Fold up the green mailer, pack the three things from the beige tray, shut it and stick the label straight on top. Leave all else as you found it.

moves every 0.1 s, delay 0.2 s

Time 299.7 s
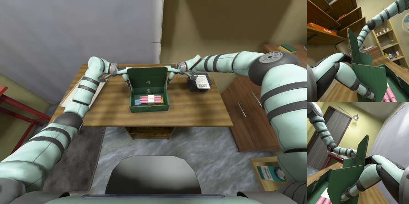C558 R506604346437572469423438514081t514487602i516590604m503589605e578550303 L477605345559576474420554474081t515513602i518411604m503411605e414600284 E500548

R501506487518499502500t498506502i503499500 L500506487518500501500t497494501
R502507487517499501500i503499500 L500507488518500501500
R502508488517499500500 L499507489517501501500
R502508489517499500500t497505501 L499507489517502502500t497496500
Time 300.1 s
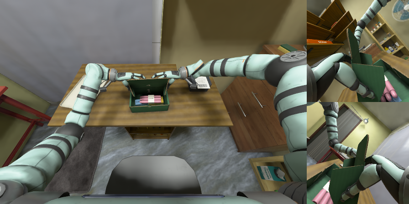C558 R506607341436576489424435497081t514488603i517589604m503589605e586549300 L477608340558581496419558489081t514510603i517410604m503411605e414608276 E500548

R503509490517498500500e509505495 L499508490517501503500
R503508492518498499500 L499507492517501503500
R503507492516499497500t496504501 L498507492516502504500i501502501
R502505491508501492500 L499505492508500509500
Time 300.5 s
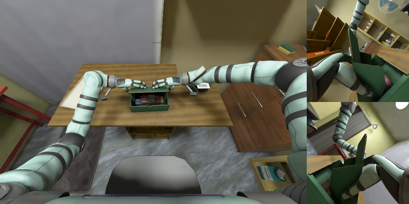C558 R507611337436576509424439480081t514490603i518589604m503589605e593550297 L477612337556581517417556505081t512508603i517410604m503411605e415614268 E500548

R502504491501503486500 L500503491499498513500t499498500
R502503491498504484500 L499503491495497514500e492494506
R501502491497504483500t500502501 L499503492494497514500e493493508
R501503491496504483500t502498500i501500500 L500502493495497515500t501503501
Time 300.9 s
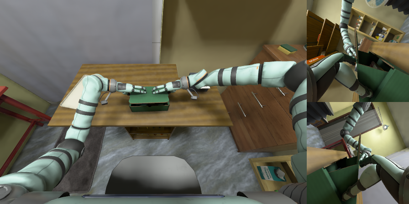C558 R508614334446582520417452474081t511491604i519589604m503589605e595547295 L476615334546585527411544512081t511507603i518410604m503411605e413616265 E500548

R501503492496505483500t502497499 L501502494495497515500t502504501i501502501
R500503493497505483500t502497499 L501503494495497514500t502504500
R499503493497504483500i500501500 L501503494495498514500
R499504494497504483500 L502504495494498514500
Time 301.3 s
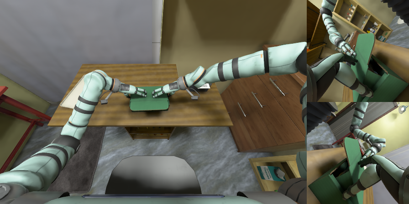C558 R510617331470594518405473483081t512492604i519588605m503589605e589534297 L475617331524595522403524504081t512509604i518411604m503411605e410612268 E500548

R499503495497505484500 L502503496495496513500
R499501497498503490500 L502497494497490509500e501495507
L502490491499484504500
R500498498500500499500 L504490490500482501500
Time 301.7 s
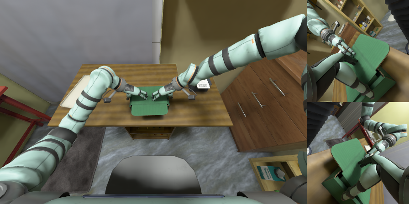C558 R510619329495599514401496491081t512490603i518589604m503589605e574521299 L475619329503599515400503498081t513511603i518411604m503411605e408606275 E500548

L505493491500481501500t500497501i499503501m500503500
R500499499 L505495492500481501500t500496501m500501500
L504497492500482501500t500485503i499509502m500505500e505505498
L505497492500482501500t500497501i500501500m500503500e508505498
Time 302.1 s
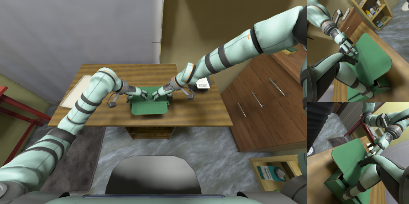C558 R510619328499599514400500492081t513490603i518589604m503590605e571519299 L476616325494599513404498471081t513510603i518413605m503411605e407607274 E500548

L506498492499481501500t500489502i500504501m500505501e508504500
Ri500499500 L505498492500481501500t500504499i500497499m500501500e509503501
R501498501500499500500 L505499493500481501500e510504501
R503491514498497502500 L505501494500481501500i500497499e512505501
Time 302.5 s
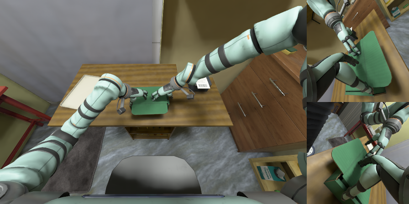C558 R510619328498599514400500491081t513490603i518589604m503590605e571519299 L478616322489599510416497445072t513501606i518418606m503416605e410609273 E500548

R504484529496495504500 L505504494500482501500e515506499
R499486537495493505500i500501500e491517508 L506505494500482501500
R492492540496493505500e490532513 L506505495499481501500t500501500
R483498535496494504500e482538514 L506503495499481502500
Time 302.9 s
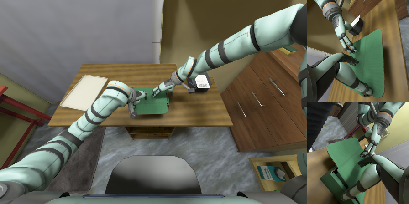C558 R511616335495599510401496487081t513490603i518588604m503590605e570520300 L480617319485599507436495423076t513505605i518416606m503416605e415611273 E500548

R475500526495494504500e476540512 L507500495500481502500
R467503516496494505500e469538509 L507499496500481501500
R462506509496494505500e463539506 L506499497500482501500e531508494
R459507505496495505500e459541501 L507499497500482502500e533507492
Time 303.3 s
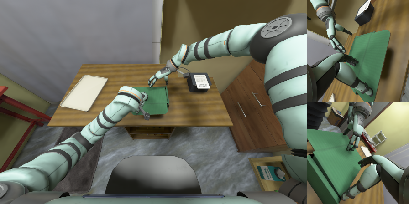C558 R504614350487599501403488477081t513490603i518589604m503590605e562534305 L483618317482598501461494408078t513506605i518415605m503416605e425615271 E500548

R459508503497496504500 L507499497500483502500e536506488
R460507499 L504499497500489501500e523503491
R464507496 L501499498e506500499
R478504496501500501500 Le499499502
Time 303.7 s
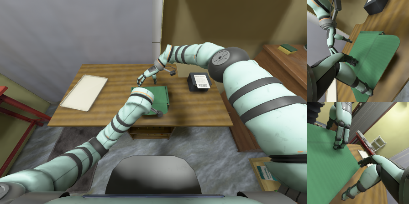C558 R487618354481598493407480470081t513490603i518589604m503590605e544551306 L486618316481598496488493401078t513506605i518415605m503416605e441619266 E500548

hold
R500498498 Li500501500
hold
hold
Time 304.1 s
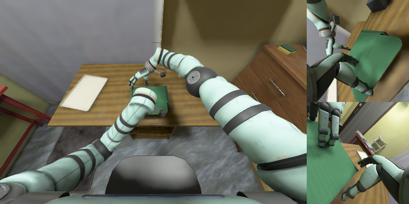C558 R477620354480598493407479469081t513490603i518589604m503590605e534561303 L486618316481598495491493401078t513506605i518415605m503416605e444619265 E500548

R504503496500502500500 L504497496500502500500
R506508493500503500500 L508496493501503500500
R505509493 L507499492507502499500
R502509495500501500500 L503504493514501498500e456491519
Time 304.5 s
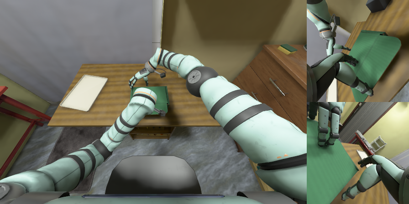C558 R477621353480598494407479471081t513490603i518589604m503590605e535560303 L487618316480598496490493401078t513506605i518415605m503416605e444619264 E500548

R500506496 L499506496517500498500e452486522
Rt502500500 L497506499518500498500
R499503497 L497505503517500498500
Rt503500500 L497503506516501498500
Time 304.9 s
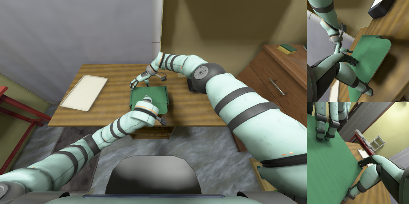C558 R478624353479598494406478473081t511489603i518590604m503591605e538559304 L488620314482597514488512401078t513506605i518416605m503416605e430616270 E500548

Rm500497501 L498498505516501498500
Rt504501501i500498501 L499494505516500498500
L499491508515499498500t498492502e490487511
Rt505502501m501496501 L498490511514500498500t498489503e491486513
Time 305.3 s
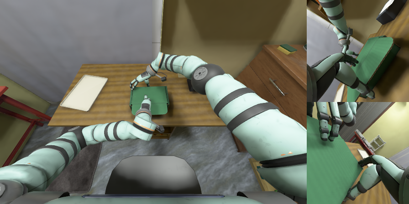C558 R478625353479598494406478473081t511489602i518590604m503591605e538560304 L488621316485591539488537408081t514512603i518416605m503416605e420611276 E500548

Rt507503501 L498491514511500499500t498485504e493487513
Rt510504501m502496501 L498492518508499500500t498482505
Rt514504502 L498492522t497479505
Rt516504502i502497501m503495501 L498494524501500500500t496477505
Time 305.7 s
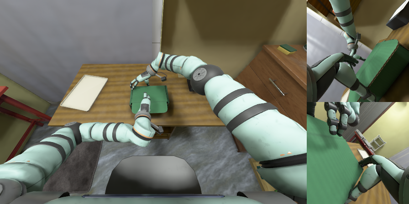C558 R478625353479598494406478472081t505487601i516590604m502591605e538560304 L488617320488582555490554417081t514517601i518416605m503416605e417607280 E500548

Rt516505502i503493503 L498498524495500501500t496478505
Rt515506502i503490504m501496501 L499500523490500502500t497483503e499485514
Rt514506502i503488505 L499501522487500502500e501485514
Rt512507502i504486506 L499501519485500501500e503488512
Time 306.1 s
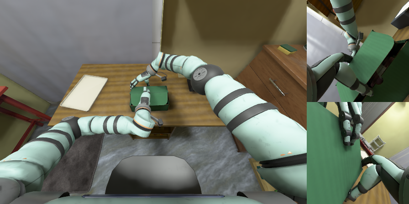C558 R478624353478597494407477473081t510490602i516596601m504589605e538560304 L487616328487583555490554416078t513506604i518414605m503415605e416603283 E500548

Rt511506501i504485505 L501498512486500501500t499491501i500502501e505492509
Rt510505501i504484506m500499500 L502495505487500501500t499493501i500501500e508496506
Rt507504500i503483506m499499500 L503494502488500501500t500495501e509497505
Rt507504500i503482506m499500500 L503494500489500501500t500497501
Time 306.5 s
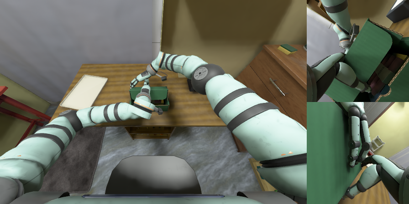C558 R478624353478597493407477473081t516491603i517595602m505588606e538560304 L487617335485592537489536407071t511499606i518415605m503416605e418598288 E500548

Rt506503500i503481506m499502500 L502497499493500501500t500498500i500499500
Rt505503500i503481506 L501501498496500501500t500499500
Rt504503500i503481506m500502499 L501502496497500501500t501500500
Rt504503500i502480505 L501500495496500500500t501500500
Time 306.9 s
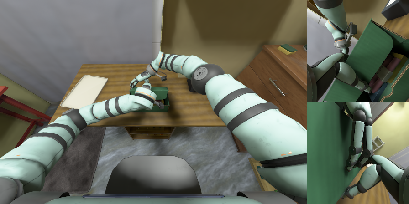C558 R478624353478597493407477473081t517491603i517593602m504588606e538560304 L488617335484596524488522403072t512500606i518416605m503416605e421598289 E500548

L502500495494500500500t500501500i500502501
Rt506504501i501480505 L502500494493500501500i500503501
Rt504504501 L501501491493500501500t500499500
Rt503504501 L501502489493500501500t500498500i501506501
